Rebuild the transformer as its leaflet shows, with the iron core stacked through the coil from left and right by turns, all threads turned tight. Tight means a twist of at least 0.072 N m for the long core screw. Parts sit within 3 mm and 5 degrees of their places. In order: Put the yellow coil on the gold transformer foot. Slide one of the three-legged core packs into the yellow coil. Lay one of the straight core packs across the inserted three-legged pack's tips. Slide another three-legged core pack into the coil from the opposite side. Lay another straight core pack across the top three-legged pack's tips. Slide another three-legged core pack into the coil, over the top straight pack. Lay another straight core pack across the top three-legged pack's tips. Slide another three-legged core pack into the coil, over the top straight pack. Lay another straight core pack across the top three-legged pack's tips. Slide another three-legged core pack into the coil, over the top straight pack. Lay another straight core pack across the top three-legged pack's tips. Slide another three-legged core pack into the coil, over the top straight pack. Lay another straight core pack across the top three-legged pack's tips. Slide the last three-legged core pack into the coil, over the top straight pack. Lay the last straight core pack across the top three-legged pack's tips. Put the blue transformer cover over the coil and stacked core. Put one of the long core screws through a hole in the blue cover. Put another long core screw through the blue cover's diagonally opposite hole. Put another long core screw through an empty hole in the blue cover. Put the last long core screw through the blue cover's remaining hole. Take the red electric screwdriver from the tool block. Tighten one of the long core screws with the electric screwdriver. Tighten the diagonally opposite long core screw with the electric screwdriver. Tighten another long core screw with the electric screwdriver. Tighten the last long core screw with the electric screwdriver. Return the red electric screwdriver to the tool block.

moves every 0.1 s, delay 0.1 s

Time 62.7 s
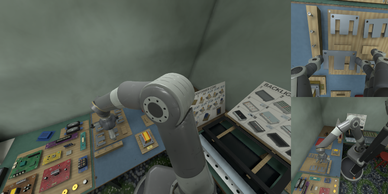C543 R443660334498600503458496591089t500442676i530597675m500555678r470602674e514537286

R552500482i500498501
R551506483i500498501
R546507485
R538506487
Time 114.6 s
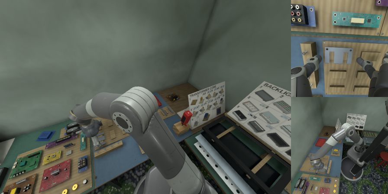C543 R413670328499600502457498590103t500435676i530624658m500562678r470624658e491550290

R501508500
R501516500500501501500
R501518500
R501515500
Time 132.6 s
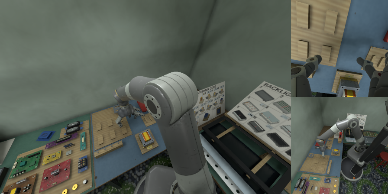C543 R460666361503600500591498541104t500435676i530624657m500563678r470625657e505545295

R467505541501548501500
R467505541501548500500
R467505540501547500500
R469505538501544501500
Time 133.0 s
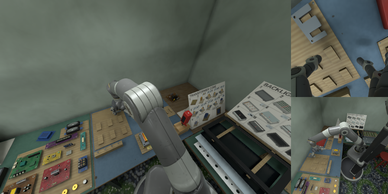C543 R445668379503600498594497467104t500435676i530624657m500563678r470625657e490562305

R471505535501541501500
R474504531501537501500
R477504528501532501500
R484502522501524501500
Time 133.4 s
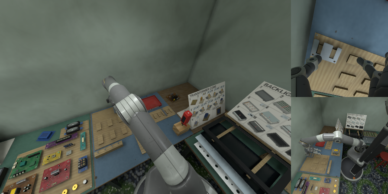C543 R433670394502600497558497418104t500435676i530624657m500563678r470625657e482584315

R491502514501515501500
R495500507501508501500
R498499503
hold
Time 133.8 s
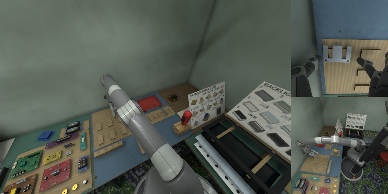C543 R428670399501600497539497408104t500435676i530624657m500563678r470625657e481592318

hold
hold
hold
R503500497499500504500
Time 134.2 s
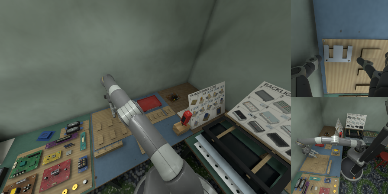C543 R429670400501600498539498408104t500435676i530624657m500563678r470625657e481591318

R507499492496500508500
R511498487494500511500
R512498485493500514500
R509498487494499512500
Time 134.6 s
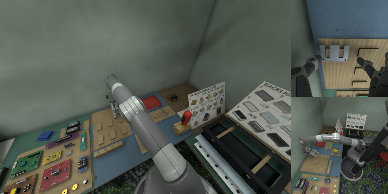C543 R431670395487599491540497408104t500435676i530624657m500563678r470625657e488578317

R506498492496499507500
R502500496497500503500
hold
hold
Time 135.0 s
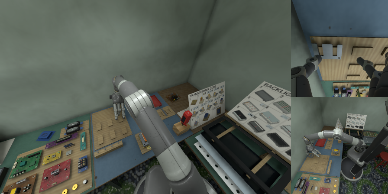C543 R433670392478597486541496409104t500435676i530624657m500563678r470625657e491575317

R500506499
R500512498500501500500
R499513499
R499509499
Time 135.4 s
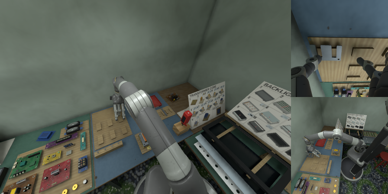C543 R433673392478596486540496408104t500435676i530624657m500563678r470625657e491576317

R501505497
R503501495
R503501494
R503501495
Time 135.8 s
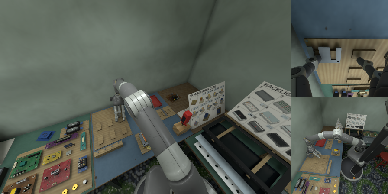C543 R434675390477596486540496408105t500434676i530624657m500563678r470625657e491574316

R502501496t500502500
R501499498
R500493501
R498487504t500502500
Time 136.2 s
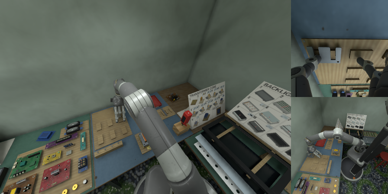C543 R434675389478596486540496408105t500435676i530624657m500563678r470625657e491573316

R494488514500500500500
R490494523501500500500t500500501
R490499522t500499500
R494500515501500501500
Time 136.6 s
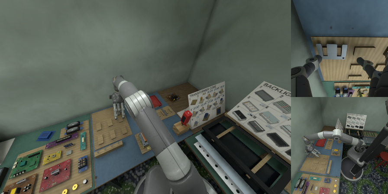C543 R431671396478597487540496408104t500435676i530624657m500563678r470625657e490581320

R498500507
R500500502
hold
hold
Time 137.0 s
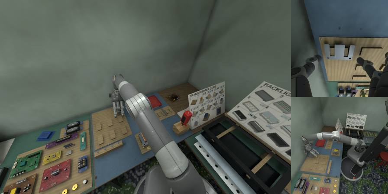C543 R430671399477597487540497408104t500435676i530624657m500563678r470625657e490583322

R500502499502500496500t500501500
R499506499503500493500
R498512499504499492500
R499516499504499492500
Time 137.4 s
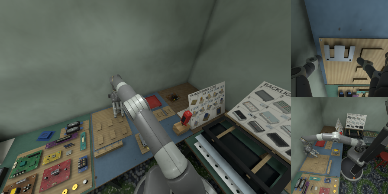C543 R430674399485598491540498408104t500435676i530624657m500563678r470625657e486585320

R500514499
R500510499501500498500
hold
R501501500500500500500
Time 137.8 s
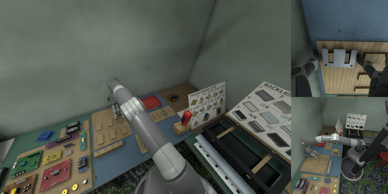C543 R430678398490599493540498408104t500435676i530624657m500563678r470625657e484587319

R500500500
hold
Rt500504500m500496500
Rt500511500m500489500
R501500499i500497503m500484500r500497503
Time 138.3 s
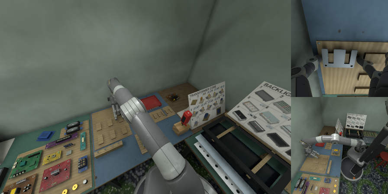C543 R430678399490599493540498408100t500437676i530624657m500561678r470625657e484588319

Rt500520499i500495505m500470497r500493506
Rt500528497i500492506m500459492r500493506
Rt500529497i500492506m500462493r500492506
Rt500534496i500492506m500458491r500492506
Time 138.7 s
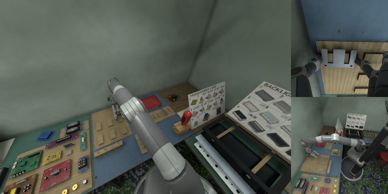C543 R430678398490599493540498409089t500440676i530617663m500553678r470618662e484587319

Rt500531496i500492505m500461492r500492506
Rt500529497i500492505m500464493r500492505
R500496500t500527497i500492505m500465494r500492505
R502491498t500526498i500492505m500467495r500492505
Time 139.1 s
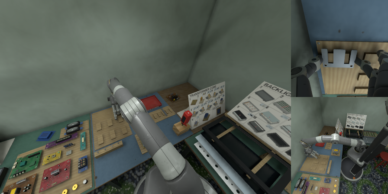C543 R430678398490599493540498409089t500441676i530608669m500553678r470608670e484587319

R508484489t500525498i500492505m500468495r500492504
R515479478i500492504m500468495
R521480469r500496502
R525486463i500496502r500495502
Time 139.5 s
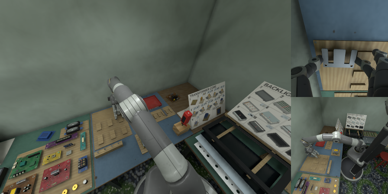C543 R435672392489599493540498408089t500441676i530598675m500554678r470599674e487571311

R529490459
R531491455499499499500
R533491451t500526497i500498500m500466494
R535491449t500530496i500499500m500458491
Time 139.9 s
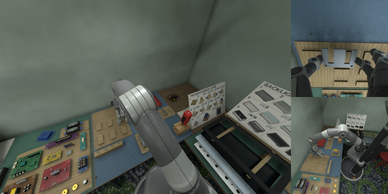C543 R448667373489599494541499409089t500442676i530596676m500554678r470595676e495551296

R535491448499499499500t500531496m500457491
R536491449t500531496m500456491
R535492449499499499500
R534492450
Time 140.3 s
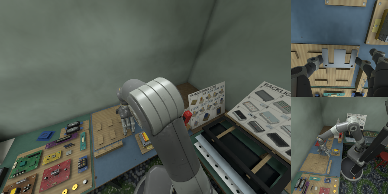C543 R463664350489599494541499409089t500442676i530595676m500554678r470595676e508536280

R530492456
R526493463
R522496469499499499500
R520497471
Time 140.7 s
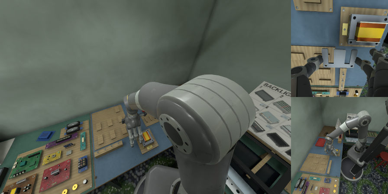C543 R476661331489599494542499409089t500442676i530595676m500554678r470595676e522529267

R518500473
R517504476
R510509485
R503511495
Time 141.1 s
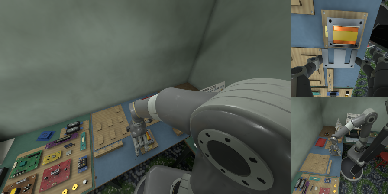C543 R484662319490599493543498410089t500442676i530595676m500554678r470595676e529527262

R500508500
hold
hold
hold
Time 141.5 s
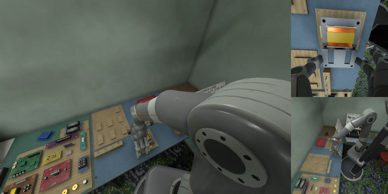C543 R484665319490599493543498410089t500442676i530595676m500554678r470595676e527527263

R502504502499500500500
R505507503
R507504504
R508500503
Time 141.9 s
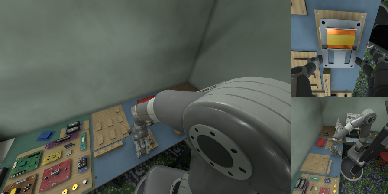C543 R486667320490599492543497410089t500442676i530595676m500554678r470595676e526528265

R509499503
R508500504
hold
hold
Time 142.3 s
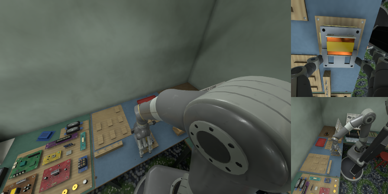C543 R489667321490599492543497410089t500442676i530595676m500554678r470595676e527528265

R500499500
hold
Rt500529497i500499500m500460492
R500498500t500522498i500499501m500469495r500499501
R500497499501500500500t500517499m500476497
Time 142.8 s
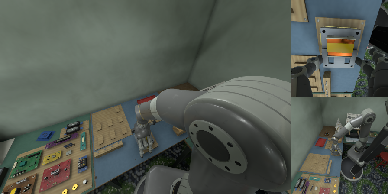C543 R489667321490599492543497410089t500442676i530594676m500554678r470595676e527528265

Rt500514499m500481498
R501499500t500512500m500484499
R505499503t500510500m500487500
R510499505t500509500i500500499m500488500r500500499
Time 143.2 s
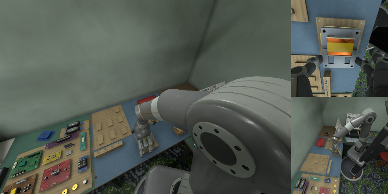C543 R490667322490599493543498410091t500441676i530594677m500555678r470594677e528527265

R514499506m500489500
R515500506t500508500m500490500r500501499
R513500506t500507500i500502499r500502499
R510499504i500503499m500491500r500503499
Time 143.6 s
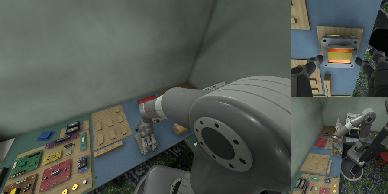C543 R495667324490599493543498410091t500441676i530594676m500556678r470594676e529527265

R506499502t500506500i500505498m500492500r500505498
Ri500505498r500505498
Ri500505498r500505498
hold
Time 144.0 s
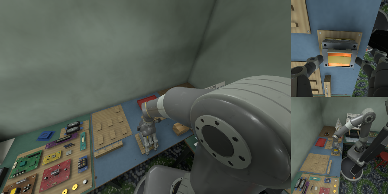C543 R497667325490599493543498410092t500441676i530600674m500556678r470600674e529527265

R500500500m500494500
Rt500502500i500499500m500498500r500499500
Rt500499500i500498501m500501500r500498501
Rt500497500m500502500r500498501
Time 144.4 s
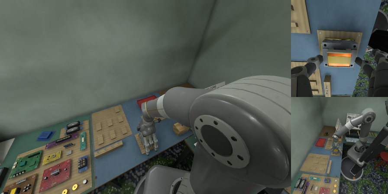C543 R497667325490599493543498410094t500440676i530600674m500557678r470600674e529527265

Rt500496501m500502500
Rm500502500
Rt500499500i500504498m500504500r500504498
Rt500497499i500514491m500508500r500514491
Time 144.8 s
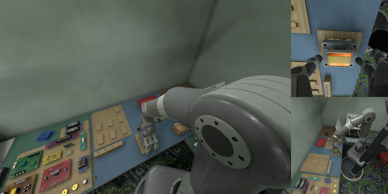C543 R497667325490599493543498410099t500437677i530600674m500559679r470600674e529527265

Rt500495499i500516490r500516490
Ri500517488r500517488
Ri500511492r500511492
Rt500498500i500508494r500508494
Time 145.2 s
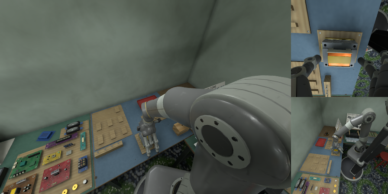C543 R497667325490599493543498410110t500432676i530620661m500566679r470619661e529527265

Ri500505496r500505496
Rt500499500
hold
Ri500502498r500502498
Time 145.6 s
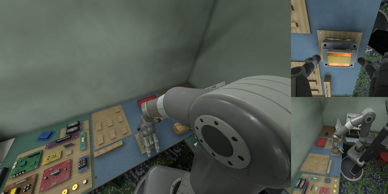C543 R497667325490599493543498410111t500431676i530623659m500566679r470622659e529527265

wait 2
R501492501500499500500t500509500i500502498m500493500
R502484504500497500500t500512500m500489500
R507481515501490500500m500489500
R513482528501483499500t500507500m500489500
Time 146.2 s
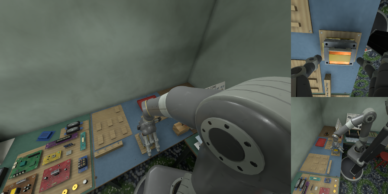C543 R498662327490599493547498412095t500439676i530622659m500558679r470622659e531527264

R517487536501478498500t500504500m500489498
R519492540501476499500t500505499m500488493
R523499543502472499500t500507499m500488487
R529504546503469498500t500508498m500488484
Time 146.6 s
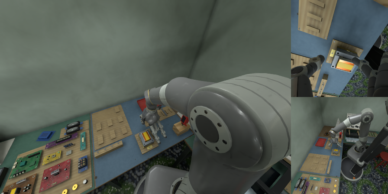C543 R506657343494600492574499433074t500445676i530622659m500543674r470622659e527529273

R533509545503467499500t500512490m500489489
R536514543503467499500t500512487m500490495
R539518540504468499500t500512485m500491499
R540521537504469500500t500510490m500494500
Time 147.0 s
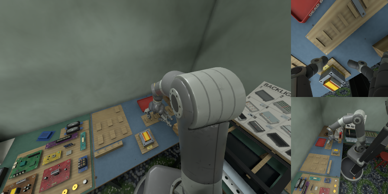C543 R521662363500600494598499479046t500459666i530622659m500529660r470622659e524535289

R541523535503469501500t500507495m500495500
R540524532503471501500t500505499
R535521526503475501500t500505500
R528517520503480501500t500505501
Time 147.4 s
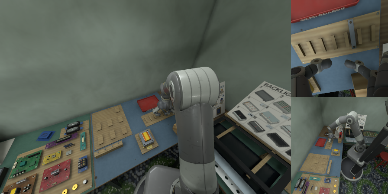C543 R539672377500600497597500525031t500469657i530622659m500523660r470622659e531543303

R519512514503487500500r500502498
R511508509502493500500t500504499i500502498m500497498r500501499
R504503503501497500500t500503500m500500499r500502498
Rt500501499m500498499
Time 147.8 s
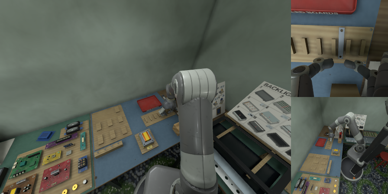C543 R547677383500600500591501542024t500474658i530622660m500521659r470621660e534545308

Rt500501500i500504496m500502501r500504496
R500500500m500501501
R501501500i500505496r500505496
R501507499i500503497
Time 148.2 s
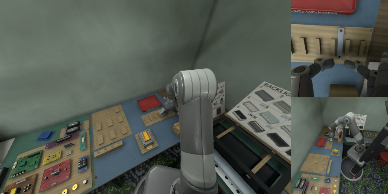C543 R547677383500600500591500542024t500475658i530621660m500522660r470621660e534545308

R501512499i500503497r500503497
R501514499i500501499
R500511500
R500506500
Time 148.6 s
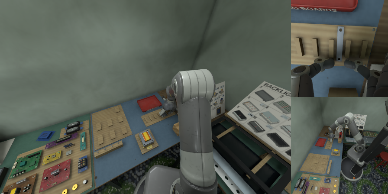C543 R547682383500600500591500542024t500475658i530625657m500522660r470625656e534547310

hold
hold
R500500500t500504500m500496500
Rt500505500m500495500
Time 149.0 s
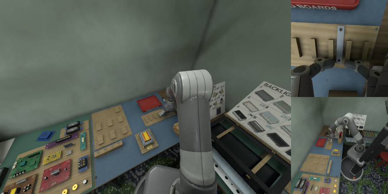C543 R547683383500600500591500542022t500476657i530625657m500521660r470625656e534547311

Rm500495500
Rt500504500m500495500
Rm500495500
Rt500503500m500495500
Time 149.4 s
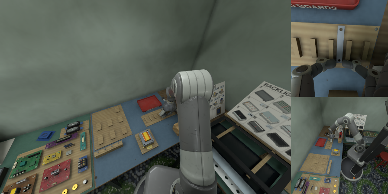C543 R547683383500600500591500542011t500480658i530625657m500515660r470625656e534547311

Rt500504500m500495500
Rt500500499m500499499r500499501
Rt500501498i500497503m500496497r500497503
Rt500502498i500493506r500493506
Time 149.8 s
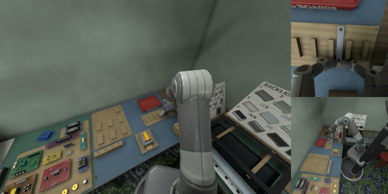C543 R547683383500600500591500542009t500481658i530625657m500513660r470625657e534547310

Rt500503499i500493506m500495498r500493506
Rt500502499i500493506m500497499r500493506
Ri500493505r500493505
Ri500496503r500495503
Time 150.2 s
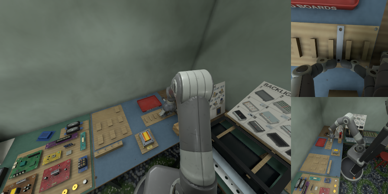C543 R547683383500600500591500542009t500481657i530616665m500513660r470616665e534547311

Rm500496499
R500501499t500503499i500496503m500495498r500493505
R502501495t500504499i500494504r500492505
R505501490t500504498i500493504m500494497r500492505
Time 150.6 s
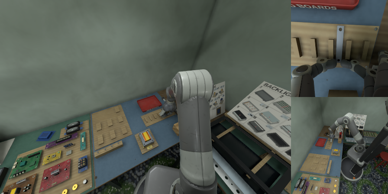C543 R547683382500600501591500542009t500481658i530611668m500513660r470612667e534547310

R507501485t500505498i500495503m500493497r500492505
R508501482i500493504r500492505
R508501482i500492504m500492496r500492505
R508502482t500505497r500492505
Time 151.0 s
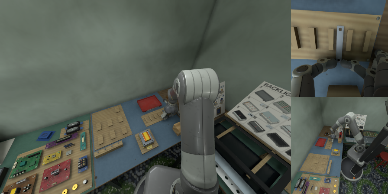C543 R551682376501600501590499543008t500481658i530604672m500513660r470608669e535544306

R507502484i500494503r500492505
R506502487i500493503r500492505
R503503492
R501503495
